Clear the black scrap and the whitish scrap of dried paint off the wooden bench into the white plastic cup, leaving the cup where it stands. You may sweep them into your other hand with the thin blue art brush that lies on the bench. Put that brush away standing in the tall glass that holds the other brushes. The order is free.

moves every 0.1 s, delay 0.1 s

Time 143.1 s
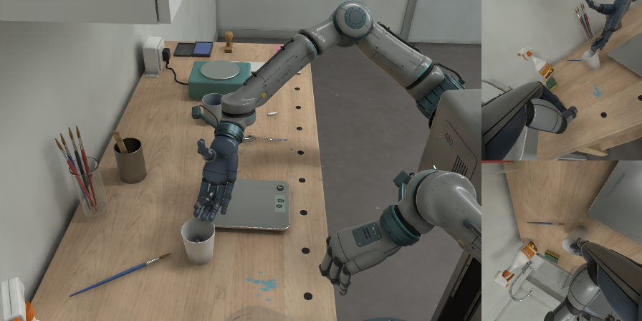C539 R478655424468474409491597476093t515463605i521630599m504632603r487632600l468624577e564609515 L543662374496600503599504510000t539452617i521442622m504440623r488450616l473442608e628642314

hold
R501500497503500499500
R502500493507500497500
R501499490510500496500 Li500499500
R499499489512500496500
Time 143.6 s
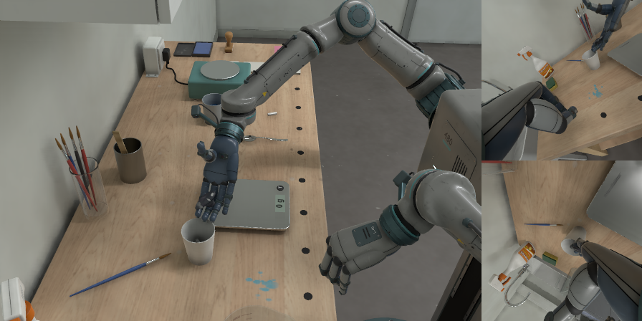C539 R478655423468481407494598482093t515463605i521630599m504632603r487632600l468624577e565607512 L543662374496600503599503510000t539452617i521443622m504440623r488450616l473442608e628641314

R498500491512500496500
R497500492511500496500
R497501493510500497500 Li500501500
R498501493509500497500
R498501493509500497500
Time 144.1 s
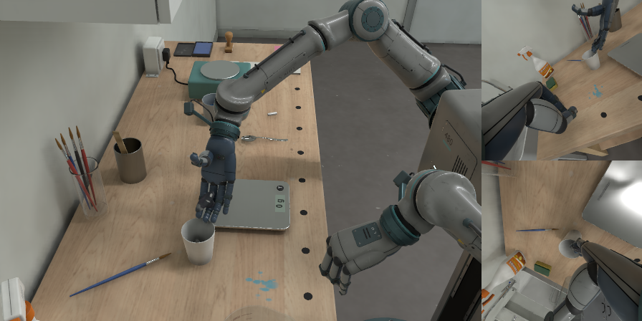C539 R477656418468503405501600503093t515463605i521630599m504632603r487632600l468624577e567599496 L543662374496600503599503510000t539452617i521442622m504440623r488450616l473442608e628641314

R498501493509500497500
R498500493509500497500 Li500499500
R497500494509500497500
R498501494509500497500
R498502493509501497500
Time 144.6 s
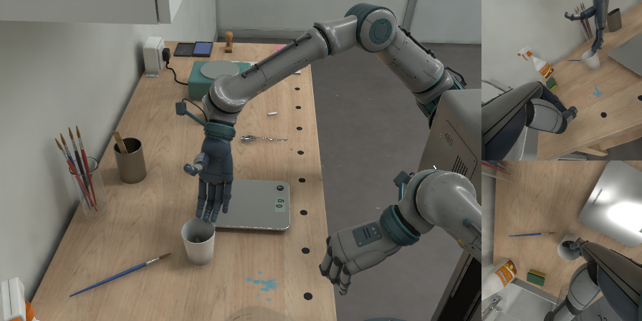C539 R476657415468521408507598520093t515463605i521630599m504632603r487632600l468624577e568598484 L543662374496600503599504511000t539452617i521442622m504440623r488450616l473442608e628641314

R498502493510501497500 Li500501500
R497502493510500497500
R497503492510500496500
R497504492511500496500
R498503494509500497500 Li500499500
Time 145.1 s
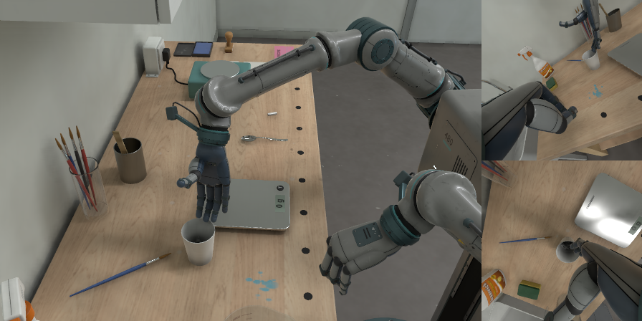C539 R474660410470543415514590540093t515463605i521630599m504632603r487632600l468624577e566605471 L543662374496600503599504511000t539452617i521443622m504440623r488450616l473442608e628641314

hold
hold
hold
Li500501500
hold
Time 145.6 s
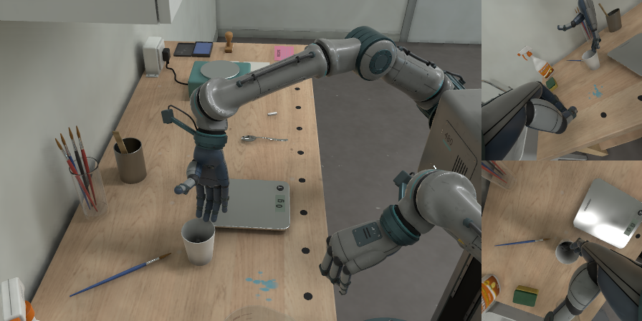C539 R474660410471546416515589543093t515463605i521630599m504632603r487632600l468624577e565606470 L543662374496600503599504510000t539452617i521442622m504440623r488450616l473442608e628641314

Lt498506503i500494501m500502498
Lt492523508i498478502m501511491r501506495l501504499
Lt485540507i497467500m501518480r502515482l506515493
Lt482545503i496462496m502519473r502517470l509523478
Lt484538498i496474495m501513476r502512469l508520469
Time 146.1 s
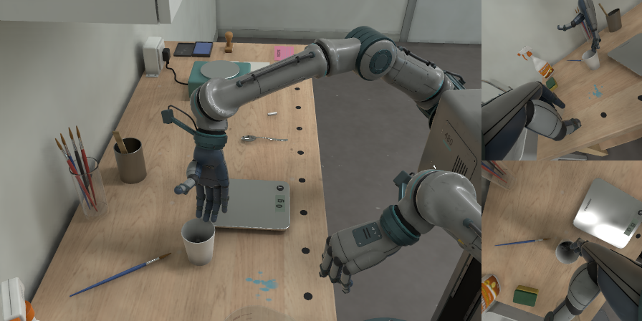C539 R474660410471546416515589543093t515463605i521630599m504632603r487632600l468624577e565606470 L543662374496600503599504510039t526488625i518411623m505458604r490464600l478457600e628642314

Lt489522497r501504481l504511471
hold
Lt498503499m500500495r500500499
R500499500 Lt500495499i500505501r500500497
R501497502496500502500 Lt500489500i499511503
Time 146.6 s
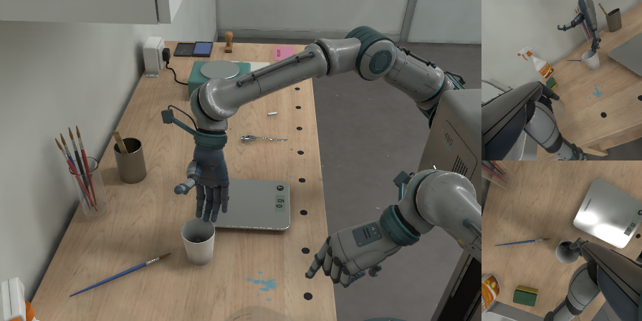C539 R474660410471546416515589543093t515463605i521630599m504632603r487632600l468624577e565606470 L543662374496600503599504510063t515508622i516398619m506464587r491469580l482468571e628642314

R501493504492500504500 Lt500489500i499509503r500500498
R502489507488499506500 Lt500490498i499508501
R504487510487498509500 L499499501500500501500t500490491i500511493
R506487511492497513500 L492497501501500504500t500490487i501514483
R506489510498496516500 L484494500502499508500t501489487i502511484
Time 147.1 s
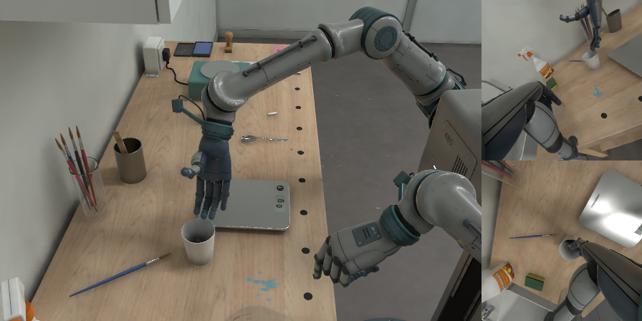C539 R476654414468525409500596526093t515463605i521630599m504632603r487632600l468624577e570596480 L541661374493600504599506510035t515490615i515417616m506463587r491469579l482468571e628642314

R506493508503495516500 L474489498503498512500t502488490i502509490
R506497508507496516500 L464484497503498516500t501488494i501510497
R506499507510497515500 L459482495503498518500t500493498i500502500l500499500
R505499507511497514500 L457480494502498518500t500494498i501506498m500501498r500501497l501500498
R505499506511497514500 L457479493501499518500t501498499i501504500m501500500r500500499l500499500
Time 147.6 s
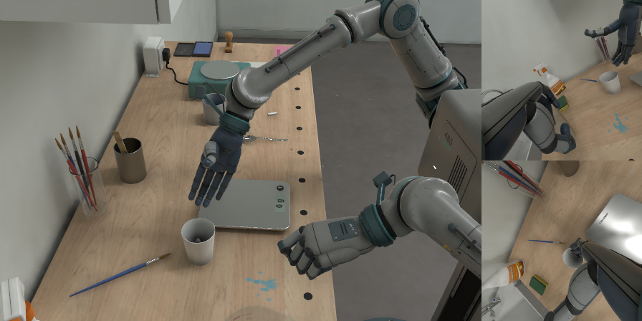C539 R479652418467527409472589536093t515463605i521630599m504632603r487632600l468624577e577590482 L524654372469595508594530515016t517477605i517427606m506463587r491469579l482468571e625640315

R505499506511497514500 L456478493499500518500m500500501
R505499506511497514500 L456478494498501518500t501499500i500501500m500500501l500500501
R505500506511497514500 L455478496498502518500t500493498i501508497m500501498r500501498l501500499
R506500506510497514500 L456479497497503518500t500499500i500501500m500499500r500501500l501500501
R506500505510496514500 L457480500495505517500t500497499i501505499m500500499r500501498l501500499e478495506
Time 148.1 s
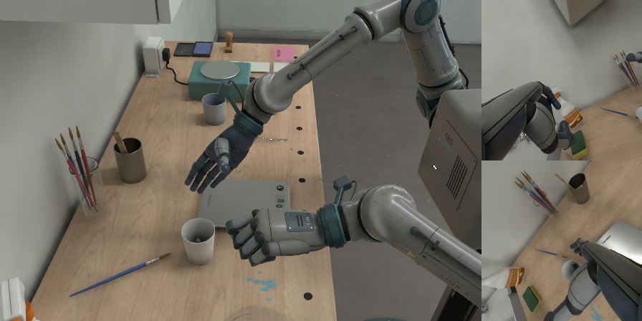C539 R481652421464536414448569550093t515463605i521630599m504632603r487632600l468624577e585585479 L498641369441580506580558512007t518471603i518435604m506464586r491469577l482468570e616634317

R506499506511496514500 L457482503494507517500t500502501i499496502m500499502r500500501l500500501
R505499506511497513500 L458484506493508516500i499497501m500500501
R506500507512497513500 L460488510492509514500
R506500508512496513500 L462492513491510513500t500501500
R506499509512495512500 L465497516490510511500
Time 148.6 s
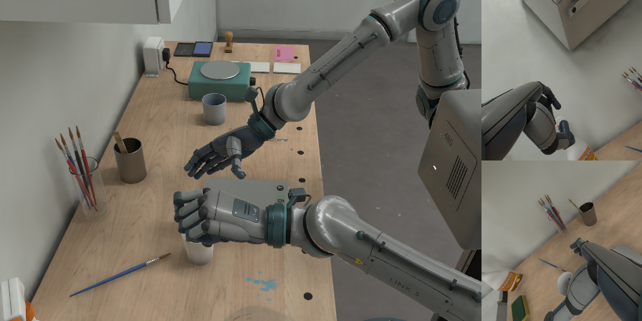C539 R485651425459545421428537558093t515463605i521630599m504632603r487632600l468624577e594581475 L473631373421560507560580489010t518472604i517432605m506464587r491469579l482468570e600630323

R506500509513495511500 L468501519489511509500r500500499
R507500510514495511500 L471507521488512507500
R508499511514495510500 L474512521488512505500
R508500511514495508500 L476516522488512504500
R507500512515494507500 L478519523487512502500
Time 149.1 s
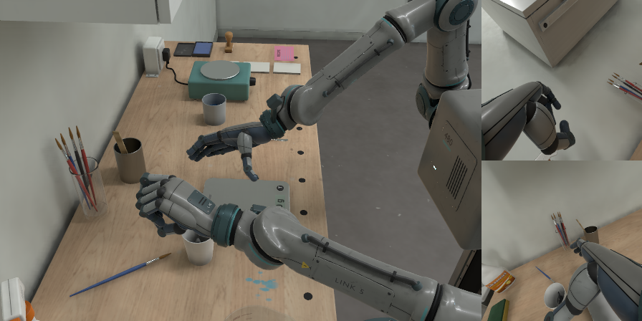C539 R488652431457556429418510557093t515463605i521630599m504632603r487632600l468624577e599580472 L459635383416554512546580463010t518473604i517432605m506464587r491469578l482468570e588633329

R506500511513495506500 L483520520488510500500
R506500510511495504500e505497506 L488519516490508500500
R506499509511496503500e500495520 L490519514491507499500
R506500510512496502500e497494528 L490521513490506498500
R506500511513495502500e497495531 L490523514489507498500
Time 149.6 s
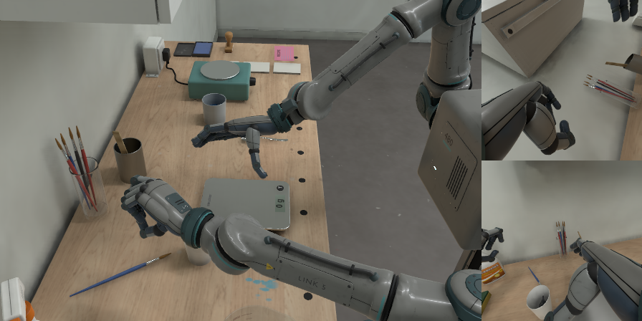C539 R492652437457568440414489549093t515463605i521630599m504632603r487632600l468624577e603578474 L450646393419557515538570439010t518473604i517432605m506464587r491469578l482468570e577635338

R506500512513495501500e496497533 L491526514489507497500
R507501514515495500500e497499534 L491530514488507495500
R508501515517495499500e497500534 L492533514486507495500
R508501516518495498500e498501532 L492534514485506494500
R508501516518495497500e498502528 L492535514484506494500
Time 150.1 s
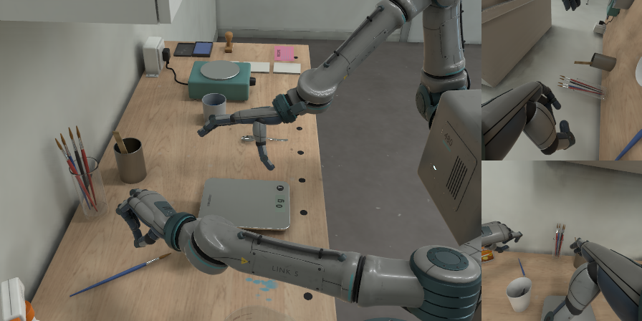C539 R496652445461582458410477537093t515463605i521630599m504632603r487632600l468624577e602577492 L446662400426566510533550420010t518473604i517432605m506464587r491469578l482468570e570635348

R508501516518495495500e499503523 L492533513484505494500
R508501516518495494500e499503519 L493534513484504493500
R508501516518496494500e499503515 L495533512484503493500
R507502516517497494500e499502510 L497532510484502493500
R507501514516497494500e500502506 L498529508485500493500
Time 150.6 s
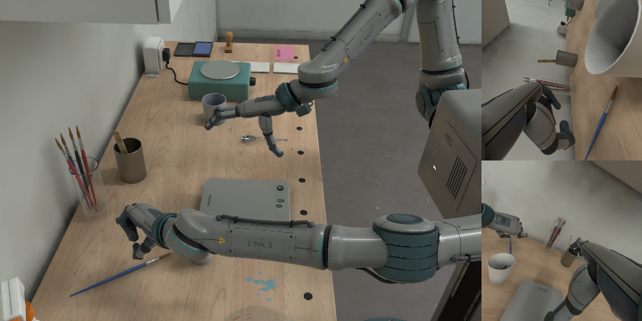C539 R501653455472595485406476522093t515463605i521630599m504632603r487632600l468624577e601578504 L442681407435576495530519407010t518473604i517432605m506464587r491469578l482468570e561635366

R506501512513497495500e500501503 L500525505487499494500
R504501510510498496500e500500501 L501520503490499495500
R503500506507498497500e499500500 L501514502493500497500
R502500503504499498500e499500500
hold
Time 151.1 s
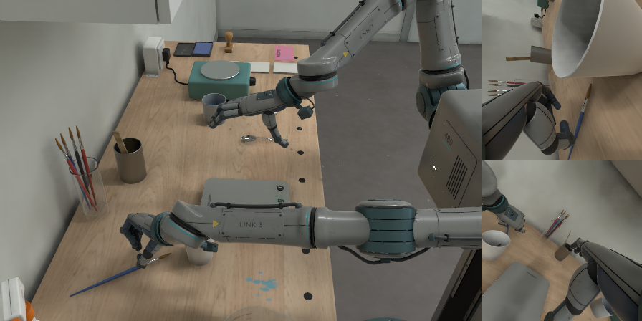C539 R504654461480598503403480514093t515463605i521630599m504632603r487632600l468624577e601579506 L442692408442579480531498405010t518473604i517432605m506464587r491469578l482468570e558639379

hold
L500506499
L500513498
L499519497500499500500
L499521497
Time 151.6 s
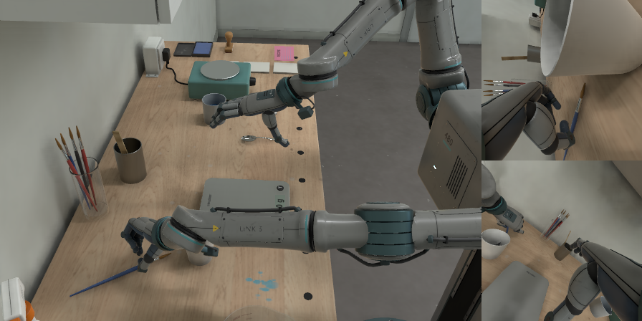C539 R504654461480598503403480514093t515463605i521630599m504632603r487632600l468624577e601579506 L442696408442579480531498405010t518473604i517432605m506464587r491469578l482468570e558641379

L500519499
L500514500
R500500500 L500510500
L501510500
hold
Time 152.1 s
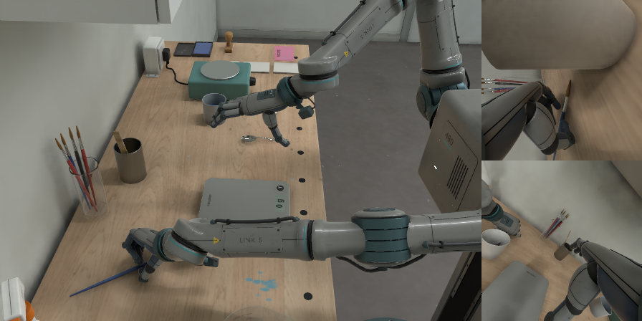C539 R504654461480598503403480514093t515463605i521630599m504632603r487632600l468624577e601579506 L442702407441578479532499405010t518473604i517432605m506464587r491469578l482468570e558646380

hold
L501507500
L501504500
hold
L500504500499501499500i500500501
hold
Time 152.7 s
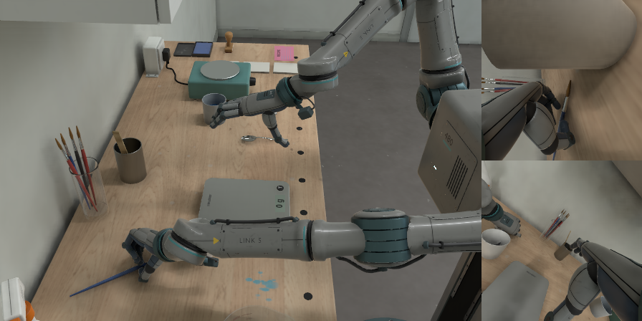C539 R504654461480598503403480514093t515463605i521630599m504632603r487632600l468624577e601579506 L442702407442579480532499405010t518473604i517432605m506464587r491469578l482468570e558646380

hold
Lt500495500i501504500
hold
Li501505500
L501504499i501505499
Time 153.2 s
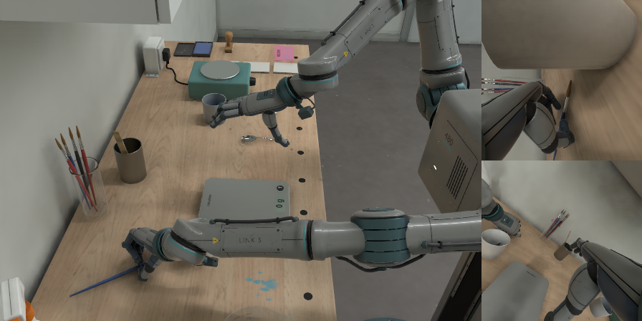C539 R504654461480598503403480514093t515463605i521630599m504632603r487632600l468624577e601579506 L442702407442579480532499405005t518469604i518433605m506464587r491469578l482468570e558646381

Lt500499500
Lt500499500i501505499
Lt500503500
Lt500504500i501504499
Li501504499
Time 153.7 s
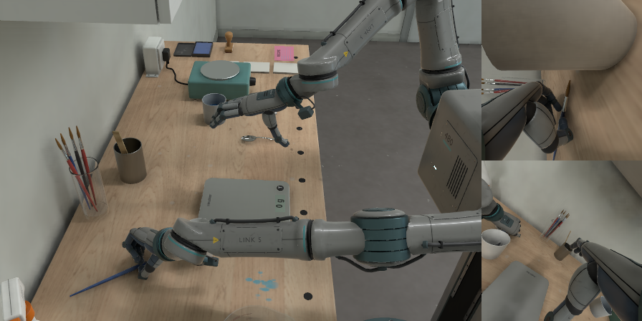C539 R504654461480598503403480514093t515463605i521630599m504632603r487632600l468624577e601579506 L442702407442579480532499405002t518467604i518438604m506464587r491469578l482468570e558646380

hold
Li500504500
Li500504500
hold
Li501504499
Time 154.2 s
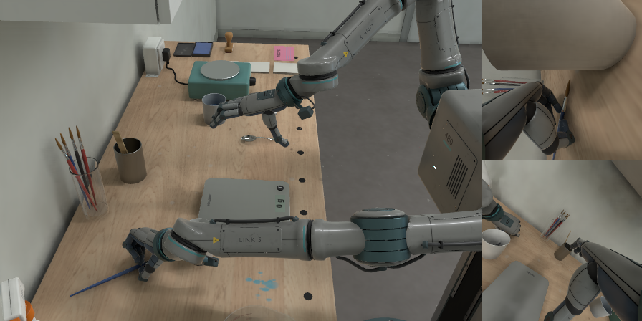C539 R504654461480598503403480514093t515463605i521630599m504632603r487632600l468624577e601579506 L442702407442579480532499405003t518471604i519443603m506464587r491469578l482468570e558646380

Li501504499
Lt500498499i500501499m500500499r500500499
Lt500494499i500503499m500501496r500501497l501500498
L500503499t501492498i501504498m500502496r500501496l502501496
Lm500502496r500501496
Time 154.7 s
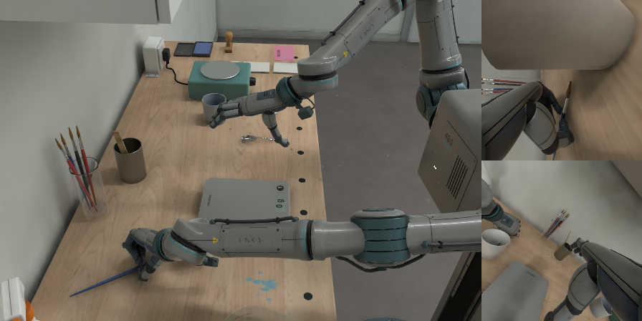C539 R504654461480598503403480514093t515463605i521630599m504632603r487632600l468624577e601579506 L442702407442579480532499405000t517469603i520446602m506464585r491469578l482468570e558646380

Lt501494498i501505498m500502496r500501496l502501496
Li500506497m500502496r500501496l501501496
Lm500501496r500501496l501501496
Lm500501496r500501496l501500496
L500504500500499499500m500501496r500501496l501500497
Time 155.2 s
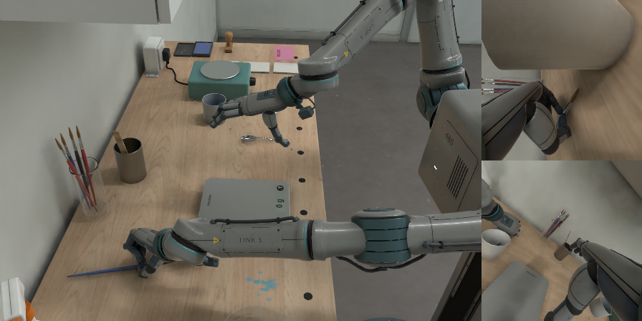C539 R504654461480598503403480514093t515463605i521630599m504632603r487632600l468624577e601579506 L442702407442579479532499405000t518463604i520446603m507467579r492471572l483470563e558646380

L501504498501497497500t500497497m500501496r500501496l501500497
L504504496503494494500m500501496r500501496
L507504494505491491500
L508504492506488489500m500500497r500500497l500499499
L508504492506487489500
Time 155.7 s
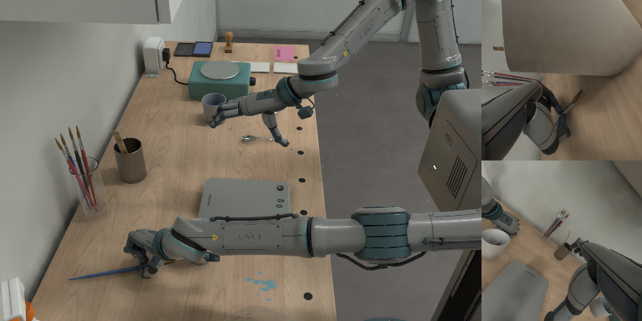C539 R504654461480598503403480514093t515463605i521630599m504632603r487632600l468624577e601579506 L444702406450584479540500408000t517463604i520446603m507468573r492472567l484470558e558644380

L507504492507486489500
L507505493507485490500m500500498r500500497l500500499
L506505494507485491500
L507506494507484492500
L508506494507483493500
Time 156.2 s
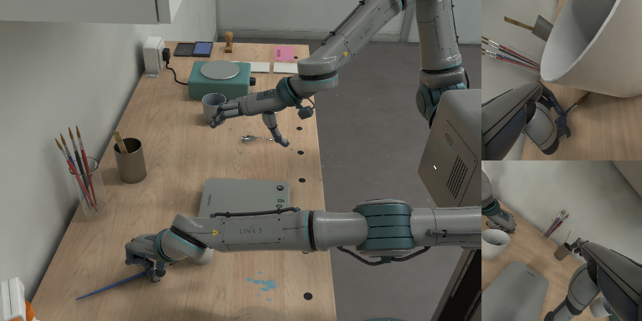C539 R504654461480598503403480514093t515463605i521630599m504632603r487632600l468624577e601579506 L448703403471594480563503422000t517463604i520446602m507468570r492472565l483469556e558641380

L509507494507483494500
L510507494506483495500
L510507494506483496500
L510507495506483496500
L511507495506482496500
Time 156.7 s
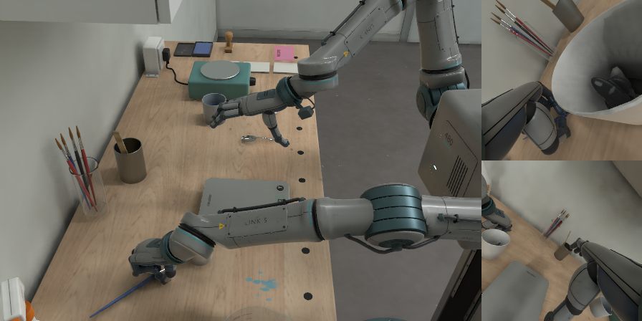C539 R504654461480598503403480514093t515463605i521630599m504632603r487632600l468624577e601579506 L453703401485598487584506446000t517463604i520446602m507468570r492472564l483469556e560631379

L512507495505481496500
L513508495504481497500
L513508494504482497500
L513508494504482498500
L514508494504481498500
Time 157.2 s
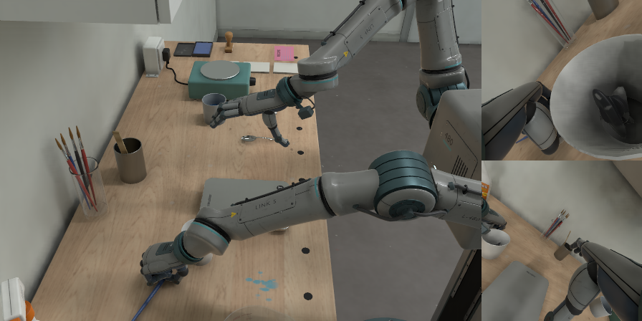C539 R504654461480598503403480514093t515463605i521630599m504632603r487632600l468624577e601579506 L459703399493600494598506481000t517463604i520446602m507468570r492472564l483469556e563618387

L514507493503481499500
L514506492502481499500
L517506487502481499500
L519506483502482499500
L519505479501486499500
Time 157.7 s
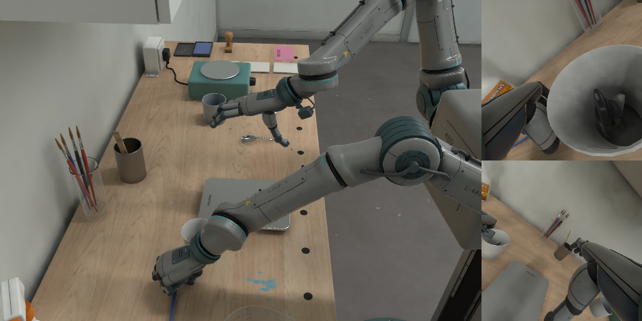C539 R504654461480598503403480514093t515463605i521630599m504632603r487632600l468624577e601579506 L466703396494600498599506512000t518462603i520446602m507468570r492472564l483469556e567613399

L518505478500490499500
L514505481500493499500
L510505485499496499500
L506505491499498499500
hold
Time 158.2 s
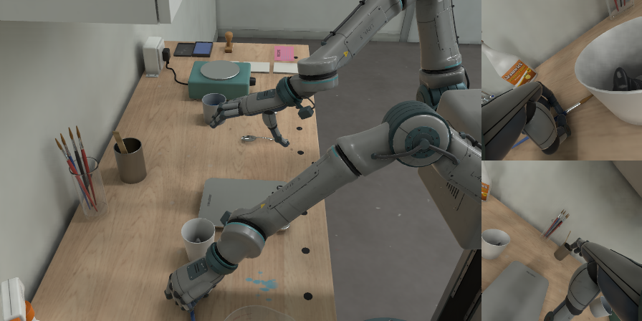C539 R504654461480598503403480514093t515463605i521630599m504632603r487632600l468624577e601579506 L473703387494600499595506529000t518462603i520446602m507468570r492472564l483469556e570609403

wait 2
Rt500500501i500499502m500499501
Rt500505506i498494508m500487507r500493505l500499501
Rt502513512i496488512m500449512r499460516l501487514
Rt502521515i495477517m501421498r501421504l505447525
Rt500522511i496483511m502423478r503415482l511420507
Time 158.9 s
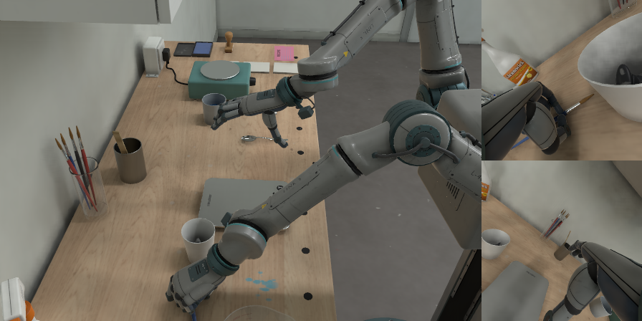C539 R504654461480598503403480514093t516471613i519622608m504601615r487609612l469617586e601579506 L473703386494600498595506530000t518462603i520446602m507468570r492472564l483469556e570609403

Rt501514506i498485508m503452473r504440467l512427482
Rt499507502m502481485l510458469
Rt501502500m501494492
Rt498501499m500498496
Rt499513500i500489503r501498495l501499497 L502504498t500499500i501504498
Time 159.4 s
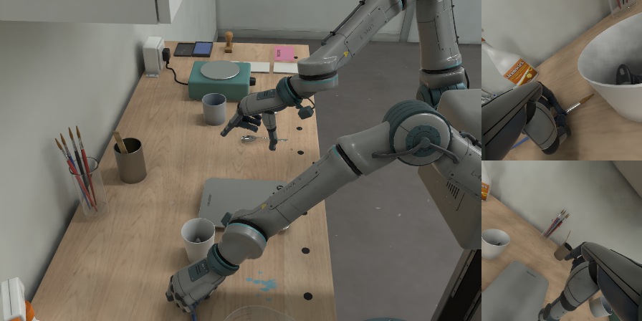C539 R504654461480598503403480514066t516489622i516603619m506537590r490533583l481534574e601579506 L473703386494600498595506530000t518462603i520446602m507468570r492472564l483469556e570609403

L502501498t501500500i500500501r500500501
Rt499511500i499490503 Lt500502500i500498500r500500501
Rt500507497i499492498 L501501499t500505501i499496501r500500499
Rt500510489i500487486 Lt499511500i498488502m500499504r500500503l500500502
Rt500510487i501488483 Lt498514501i497482503m500498509r499499505l500500505
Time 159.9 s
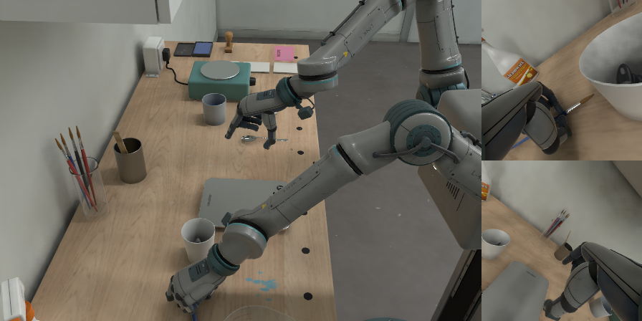C539 R504654461480598503403480514043t515505621i515589621m506536587r491531579l482532571e601579506 L474703386495600498595506530000t518465603i519443603m507468570r492472565l483469556e570608403

Rt501511487i502491486 Lt497513501i498488502m500498511l499499510
Rt502512491i502491494 Lt498511501i499492501m500498507r499497507l500500507
Rt501512494i501490499 L500498500i499497500m499498508r500498506
Rt500504498i500497499r500500499 L500493499t501506500i499500500r500498505l500500505
Rt500508498i501490497m500499497r500499497l501499498 L501480499t501502499i500502500m500499503
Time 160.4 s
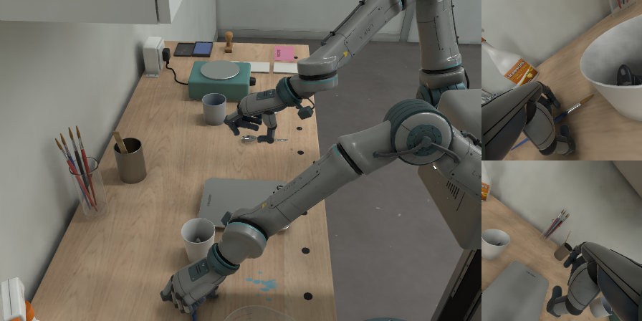C539 R504654461480598503403480514018t517522605i517573605m506536587r491531579l482532571e601579506 L474703386495600498595505530018t516479605i517428605m507465582r491470574l482469565e571608403

Rt500502499i500497499m500501500r500500499l501500500 L503464499t501496499m500499502r500499502l500498505
R498501494500499500500t501509497i502490497m500499498r500499497l501500498 L505454498l500499502
R494504484500498500500t501501500i500501501m500501502r500500501l500501501e484506498 L507451496t500496499r500500501l500499502
R488507473500497499500t500503499i500496499m500499500r500500499l501500500e475509494 L508449494500501501500
R483510463500495498500t500497501i499504502m500501502r500501501l500500502e471509483 L511451491499502502500
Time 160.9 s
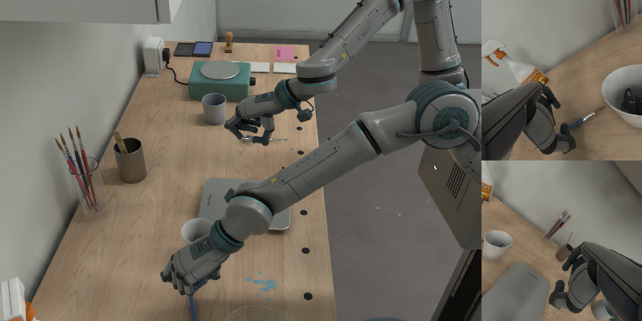C539 R502655456481598502403481512006t518529603i518565604m506536586r492531578l482532569e595581505 L476681385494600498595506530015t517476604i517429605m506464586r492468578l482468570e581595400

R481511456500494497500e470510475 L515452487499503503500l500499501
R482511455500493498500 L519454484499504504500
R482511455500493498500 L522456480499504505500t501500500
R481511455500494498500 L524461476499503504500
R480512455500494498500 L527467471499502503500
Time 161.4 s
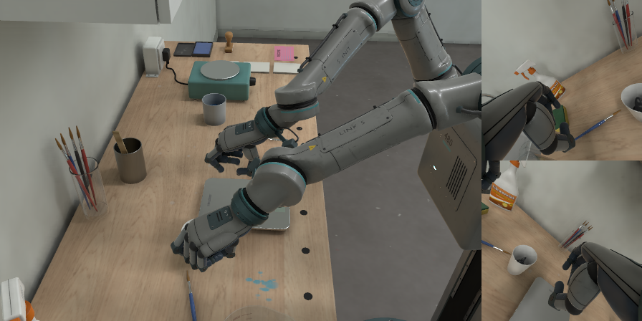C539 R493660435485599501401485502010t517527604i518568605m506537587r492532578l482532570e582586494 L485658378487599497596514524014t517475604i517429605m506464586r492468578l482468570e595583394

R480512456500494498500 L528474466500502502500
R484510462499494498500 L526483470500501500500e524491490
R489506473499496499500 L518491480e508497519
R492503484499498500500 L509493490e499502531
R493503488499498500500 L506494493e498503524
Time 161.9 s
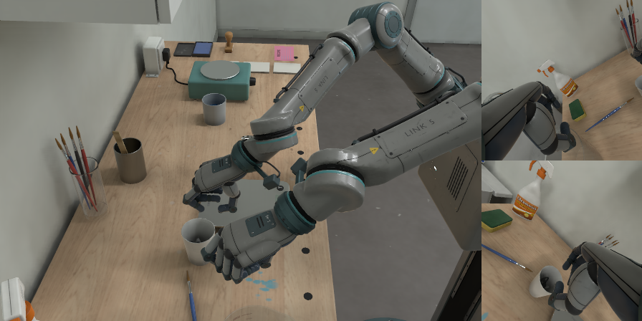C539 R484666413490600500401490492010t518527604i518568605m506537587r492532579l482532570e569599479 L499645362483599496596517522014t518475604i517429605m506464586r492468578l482468571e609577393

R493504487500498500500 L506496491500500500500e499502515
R494504485500498500500 L507496488e499501512
R492507479500497499500 L509496487e500502511
R487514470500496499500 L511495487500501500500e501502510
R484524465500495498500 L509495489e500501508
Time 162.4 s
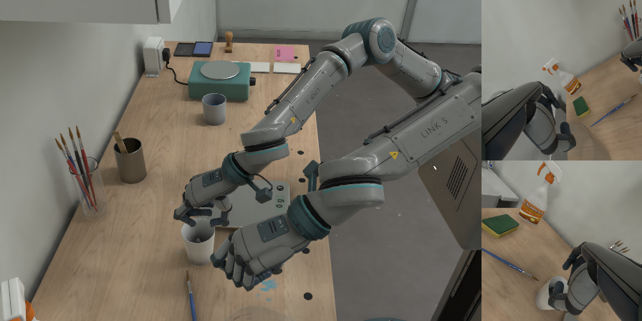C539 R480669404492600500401492487010t518527604i518568605m506537587r492532579l482532570e564608470 L503642357483599496596517521014t518475604i517429605m506464586r492468578l482468571e609578400

R485532467500495498500 L504498493500500500500e500500504
R489537473500496499500 Le500501501
R493538482
R495535489499498501500
R496527493
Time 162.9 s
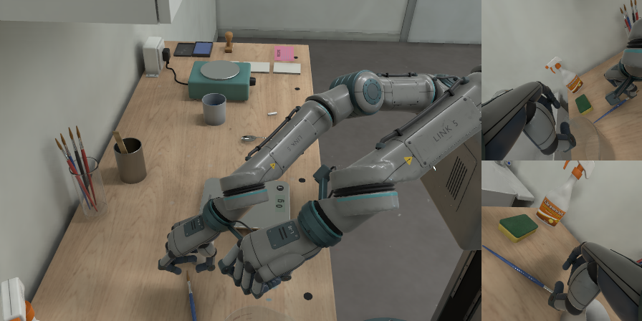C539 R474685390495600500402495481010t518527604i518568605m506537587r492532579l482532570e560626459 L505641354483598496596517521014t518475604i517429605m506464586r492468578l482468571e609578401

R497517495
R499507497500500500500
R500502499
hold
hold
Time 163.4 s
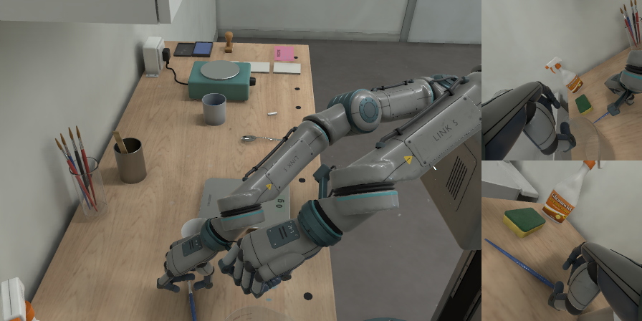C539 R473694388495600499402495479010t518527604i518568605m506537587r492532579l482532570e560634456 L505641354483598496596517521014t518475604i517429605m506464586r492468578l482468571e609578401

R501505500
R503512499500499500500
R504517499
R503518500500499500500
R502517500
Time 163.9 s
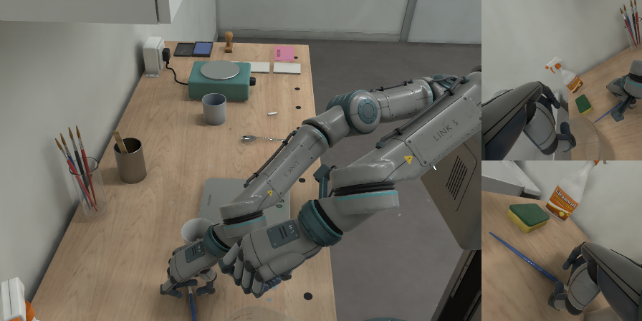C539 R474699388495600499403495478010t518527604i518568605m506537587r492532579l482532570e559635456 L505641354483598496596517521014t518475604i517429605m506464586r492468578l482468571e609578400

R501514500
R500509499
R500505500
R500506500t500500501
hold
